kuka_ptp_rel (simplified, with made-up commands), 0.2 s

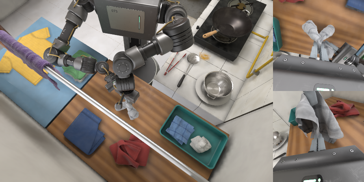R joints 66 23 -80 117 -23 -44 -93, 538 80 859, 56 74 -38, 79 -62 -3, 2. L joints 124 7 -120 81 -71 37 -41, 575 114 948, 0 0 -100, -37 -93 0, 9. Torso joints 577. Base. Camera 841 224 1751, -37 -9 -93, -22 98 -1

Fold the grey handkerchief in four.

R: PTP_REL {A1 1.14, A2 1.53, A3 1.04, A4 3.35, A5 -4.18, A6 -0.99, A7 9.33}
R: GRIP(0.0)
L: GRIP(4.9)
